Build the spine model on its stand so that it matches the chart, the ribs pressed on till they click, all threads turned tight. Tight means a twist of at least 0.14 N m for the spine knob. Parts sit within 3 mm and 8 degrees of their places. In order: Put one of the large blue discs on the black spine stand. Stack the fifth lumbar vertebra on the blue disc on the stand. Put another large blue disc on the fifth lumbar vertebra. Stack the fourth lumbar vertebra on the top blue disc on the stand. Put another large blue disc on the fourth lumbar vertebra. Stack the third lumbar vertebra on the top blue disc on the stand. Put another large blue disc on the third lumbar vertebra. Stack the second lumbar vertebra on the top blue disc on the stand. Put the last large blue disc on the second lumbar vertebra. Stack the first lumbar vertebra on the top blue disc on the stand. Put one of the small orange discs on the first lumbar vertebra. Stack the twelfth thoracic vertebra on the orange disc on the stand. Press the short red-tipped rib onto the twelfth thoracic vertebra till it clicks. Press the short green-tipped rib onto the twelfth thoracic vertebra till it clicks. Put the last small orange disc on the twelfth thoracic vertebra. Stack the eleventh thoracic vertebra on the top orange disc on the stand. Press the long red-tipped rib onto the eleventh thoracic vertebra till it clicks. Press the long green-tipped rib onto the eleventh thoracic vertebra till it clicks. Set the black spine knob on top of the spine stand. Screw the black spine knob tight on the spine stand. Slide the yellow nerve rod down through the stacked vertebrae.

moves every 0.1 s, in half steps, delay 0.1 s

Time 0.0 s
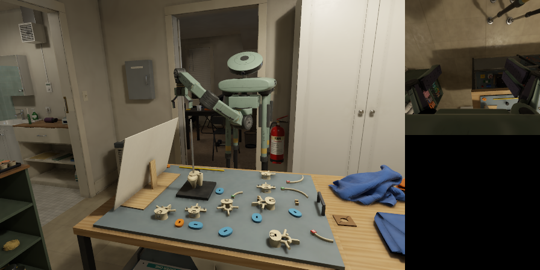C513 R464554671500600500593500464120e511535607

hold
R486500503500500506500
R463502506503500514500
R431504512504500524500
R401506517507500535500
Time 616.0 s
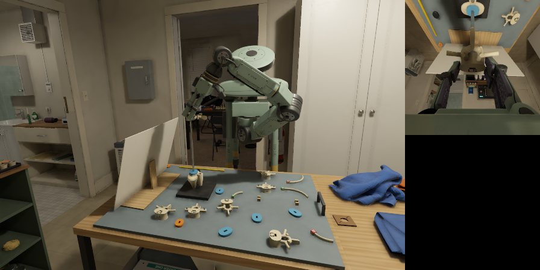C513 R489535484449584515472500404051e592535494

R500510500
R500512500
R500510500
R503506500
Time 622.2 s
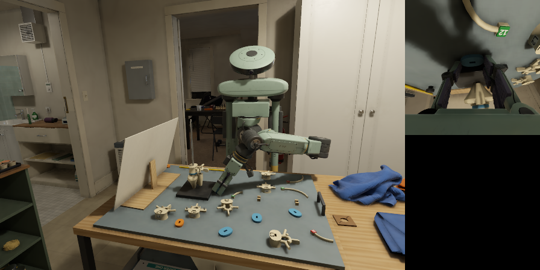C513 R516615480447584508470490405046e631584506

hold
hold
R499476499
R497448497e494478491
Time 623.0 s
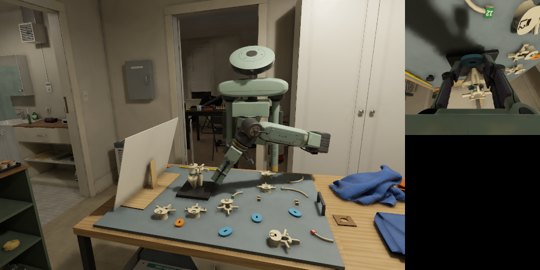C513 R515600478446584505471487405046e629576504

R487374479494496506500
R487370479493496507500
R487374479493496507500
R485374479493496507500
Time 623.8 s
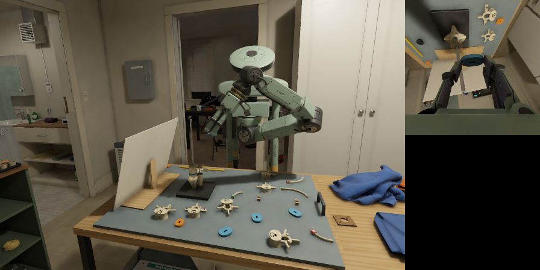C513 R508544471440580496477478405046e613544500

R429430542509504492500
R416468563514506489500e412456480
R425498561514504489500e424490469
R447508544511504492500e445500476
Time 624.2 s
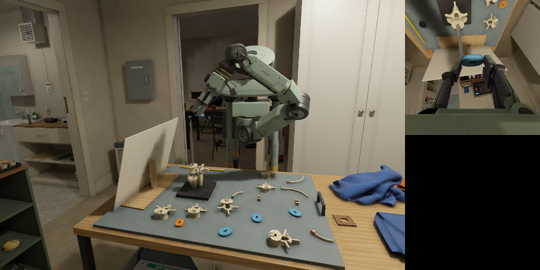C513 R493531480445583503474486405046e595534496

R474508523e475500489
hold
hold
hold
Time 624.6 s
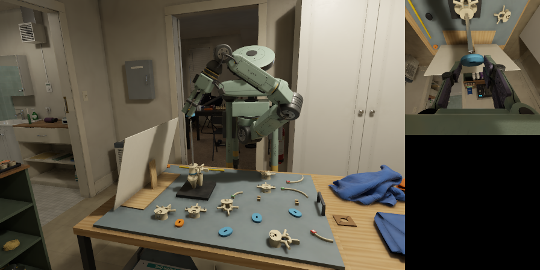C513 R489532484447585506472490405046e592534495

hold
hold
R500502500
R499508501
R499512501
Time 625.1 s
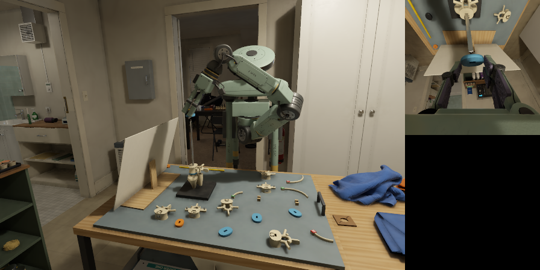C513 R488533484447585506472490405046e593534495

R499512501
R500512500
R500510500
R500508500
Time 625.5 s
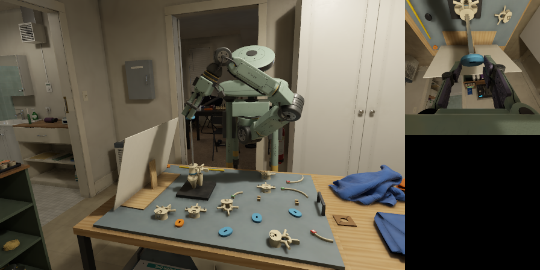C513 R488535485447585506472490405046e593535495

hold
R501502499
hold
R503502500
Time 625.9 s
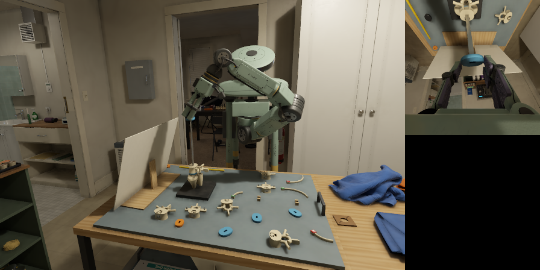C513 R488536485447585506472490405046e594536495

hold
R501504501
R500508500
R499510501
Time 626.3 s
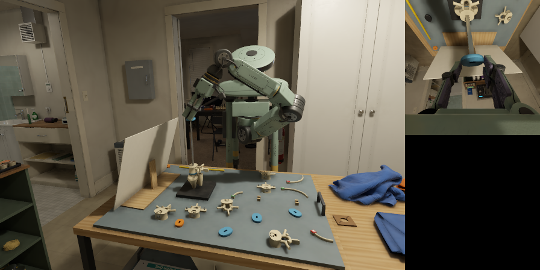C513 R489537485447585506472490405046e594536494

R499512501
R500510500
R501506499
hold
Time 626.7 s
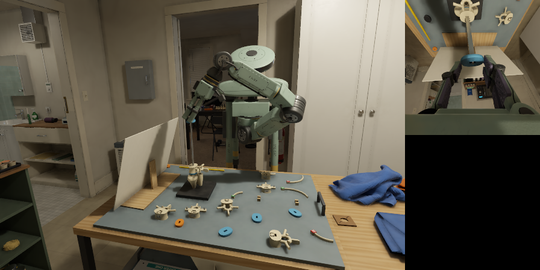C513 R489539485447585506472490405046e595537494

R500502497
R499502499
hold
R499504501
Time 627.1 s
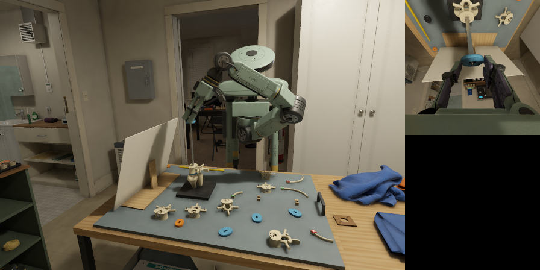C513 R488539484447585506472490405046e595537494

R500508500
hold
R500502500
hold
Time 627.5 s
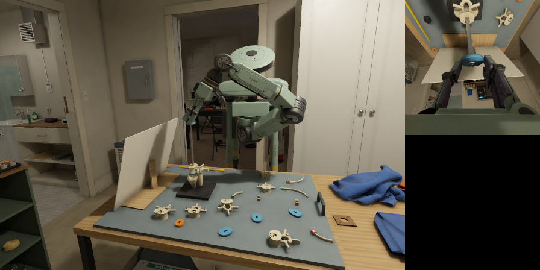C513 R488540485447585506472490405046e595538494

hold
R500520500
R500540500
R500564500
R503578500e526546489
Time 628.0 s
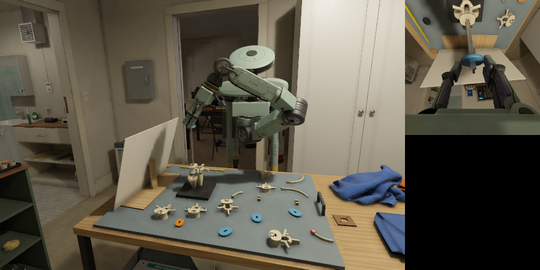C513 R488547485447585506472490405046e598541493

R503588500501500501500
R500590500
R500590500
R500586500
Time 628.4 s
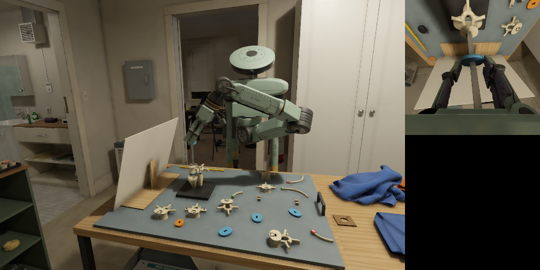C513 R488566485447584507472490404046e603551491

R500586500e520544494
R500582500e517544494
R501568499e513536496
R503546500
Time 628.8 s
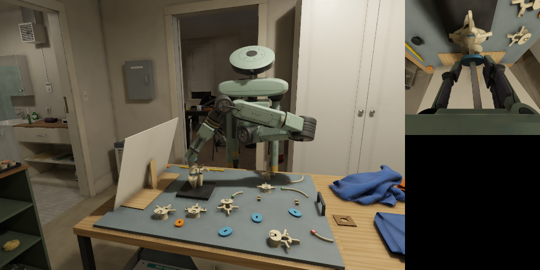C513 R488581485447584507472490404046e606558490

R500522500
R500508500500500500513
R500500500
hold
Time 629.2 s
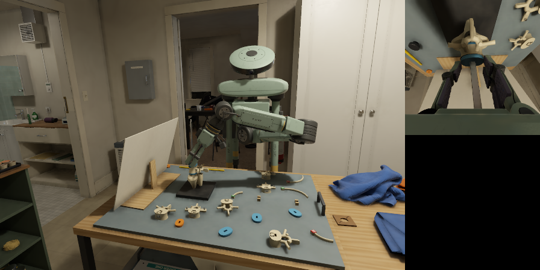C513 R489586485446584507472490404050e607561490

hold
hold
hold
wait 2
R521490493494506500500
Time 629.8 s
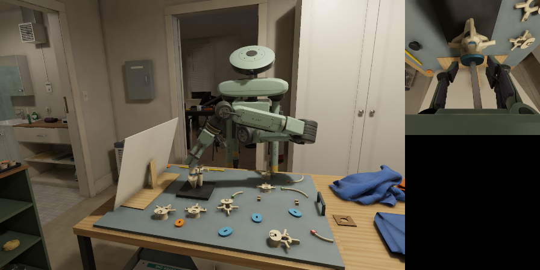C513 R489585485446584507472490405059e607561490

R541482485490514501500
R547474473482530504500
R535472465473546504500
R520474460467554504500
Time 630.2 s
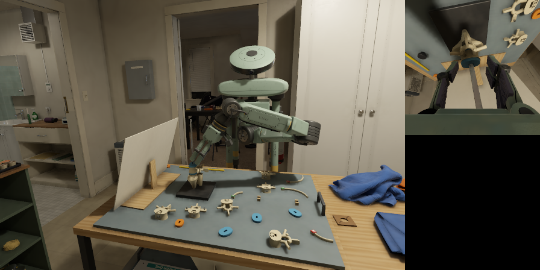C513 R497581480446584507454477414059e612564492

R507478462466554506500
R502480462465556507500
R497480463466554506500e473522482
R493482465466554506500
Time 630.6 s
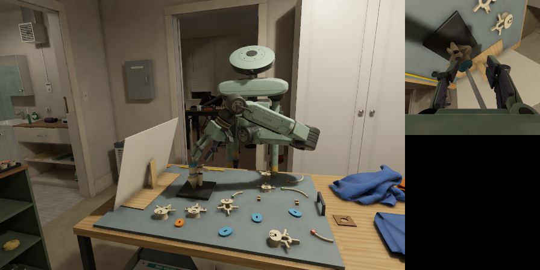C513 R498576472445583508428457446059e607569489

R489484463465554507503
R489484463463554506500
R487486465463554506500
R486488466463554506500
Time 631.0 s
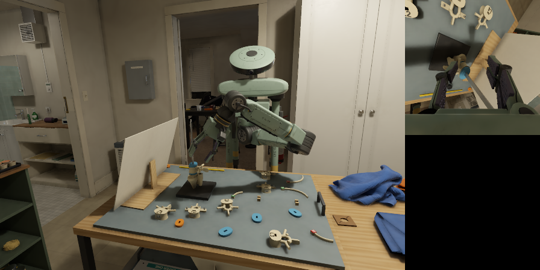C513 R495573464445583509417446489062e601571485

R485494467463554506500
R483496472460552505500
R482500473459552504500
R482502476460552503500
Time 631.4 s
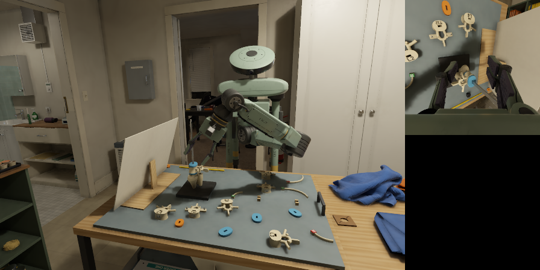C513 R492572459445583508422445530062e596572483

R480506474459554501500
R480508477459552501500
R480510480458552500500
R480512480458552500500
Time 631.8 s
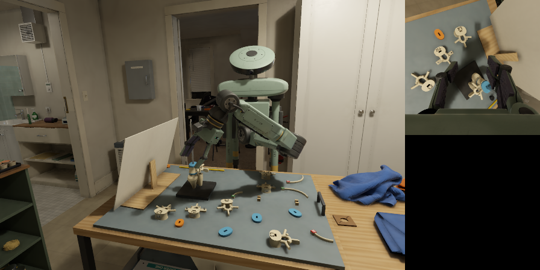C513 R488573453446584504445462574062e589573481

R477514480458554497500
R477516480459552496500
R477518483458552497500
R477520483459552496500
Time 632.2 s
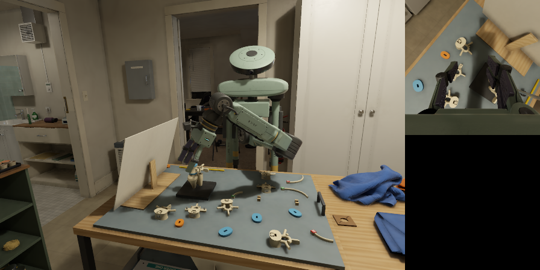C513 R484576450449586499473485595062e585573480

R477520483458554494500e477510494
R476520484458554491500
R477522486458554491500
R477520486459552490500
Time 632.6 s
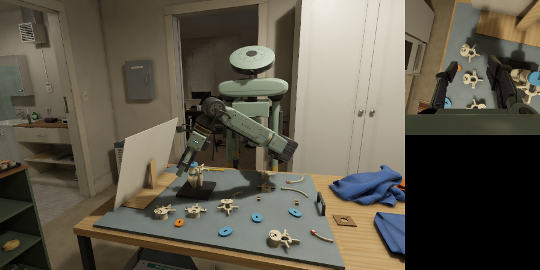C513 R478581446451587492516518597062e580574479

R476522487460552489500
R475524486459552487500
R476526487460554486500
R476526487460554486500
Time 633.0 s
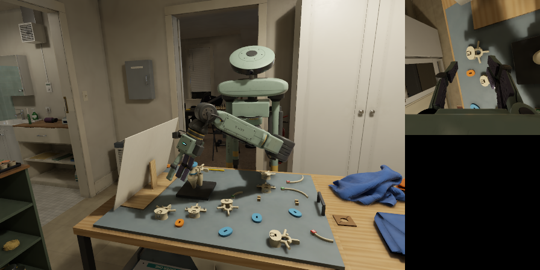C513 R473586443455588485553540575062e577574478

R476526487462552484500
R475528489460554483500
R475528489460554480500
R476526490462552479500
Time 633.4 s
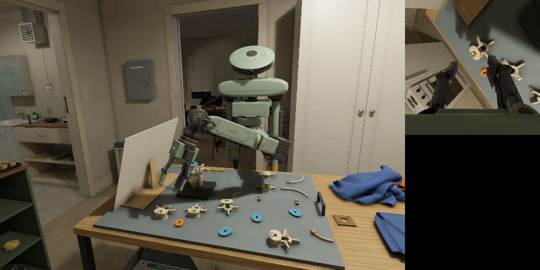C513 R469591441458588478577548542062e574574478

R475528489463552477500
R475528489463552477500
R473530490465552476500
R475530491465552473500e480498500
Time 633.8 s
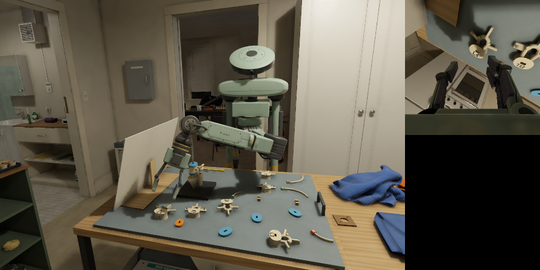C513 R464597439462588470592539497062e570572478

R475530491465550473500e480500500
R475532491466552472500
R477528491469548472500
R480522494475540477500
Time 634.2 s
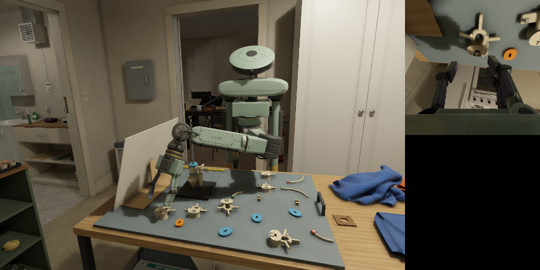C513 R458604437468586460587511453062e564571478

R484516496480528483500
R493510499490514490500
hold
hold
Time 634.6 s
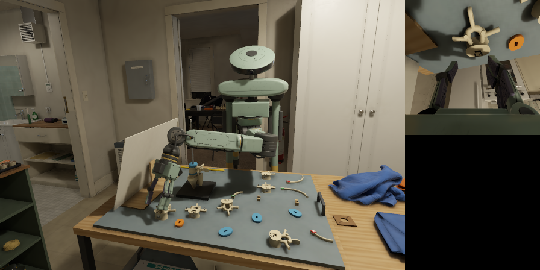C513 R456606436469585457581499441062e562570478

hold
R506506500501490501500
R513516501501478501500
R516526504500470500500
R516532504500470500500
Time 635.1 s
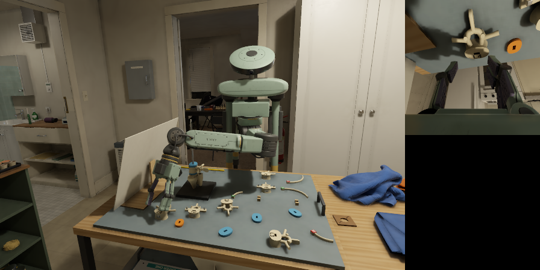C513 R457608437473585455586500449062e562570478

R511530503500480500500
R507524501500490500500
R504514501500496500500
hold
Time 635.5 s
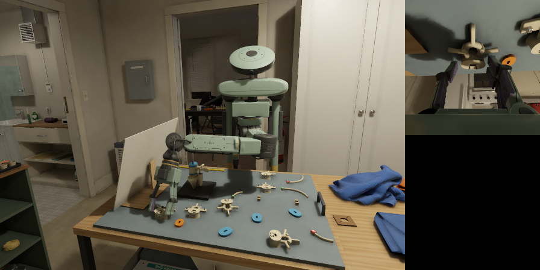C513 R459614437479585451592500460062e562571478

R500500500
hold
R499500499500500500479
hold
R500500500
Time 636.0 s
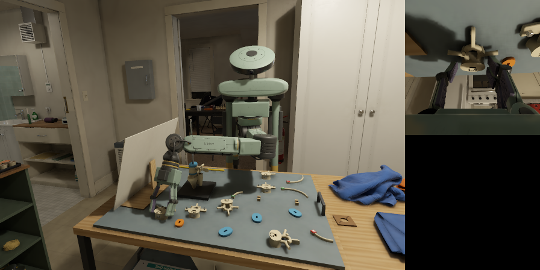C513 R459614437479585451592500461058e561571478

hold
hold
hold
hold
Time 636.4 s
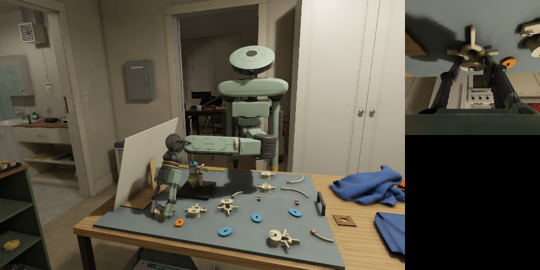C513 R459614437479585451592500461049e562571478

hold
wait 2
R501476499504492504500
R503452497508484511500
R504434496515468518500e493488501
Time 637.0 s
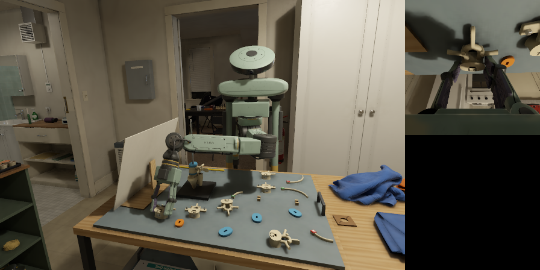C513 R460609437479585453594505466049e561570478

R504434493521456524500
R503438492527446527500
R504444490528444528500
R506448492527444527500
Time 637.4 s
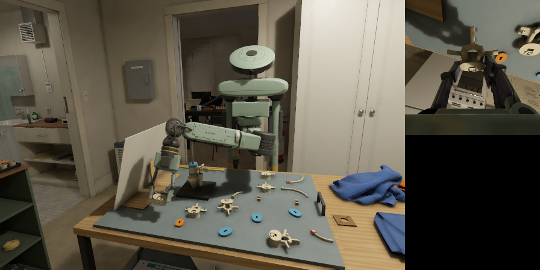C513 R461597435478589461597525503049e559567479

R506452492525444526500
R504456493527444524500
R504458493528444523500
R506458492528444520500
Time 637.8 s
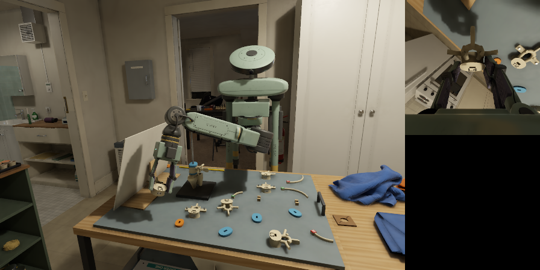C513 R462589434476592468584536541049e557565479

R507458493527442518500
R504460496527442518500
R506460497525442517500
R508462500527442516500e483488506
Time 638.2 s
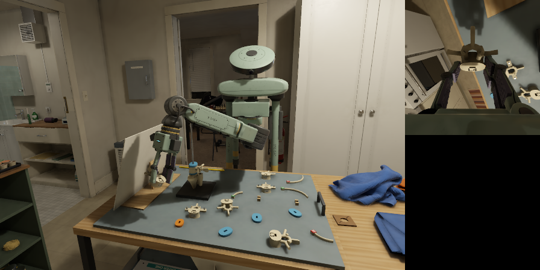C513 R463579433475594478549532581049e552560481

R508462503528442514500
R508464506528442514500
R510462510527440513500
R510462513525440511500
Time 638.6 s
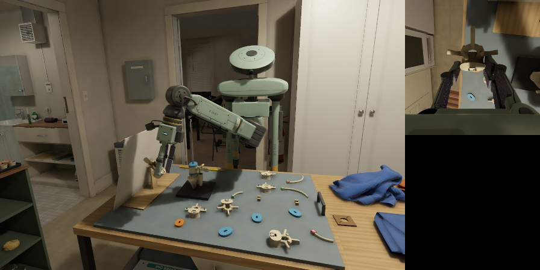C513 R465571434473595486509517598049e550557482

R511462514528438511500
R511464517528440511500
R514464520527440510500
R514464523528440509500e514476506
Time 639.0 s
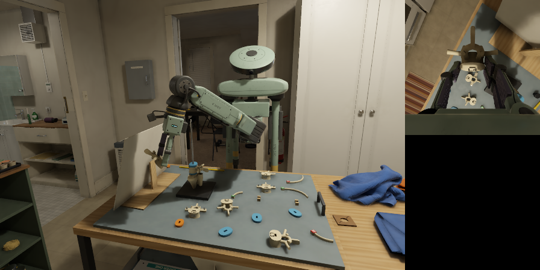C513 R467564437470595492465497594049e550554483

R514464526530440507500e516476507
R515466527530440507500e518482504
R517466528530440507500
R517466531528442506500
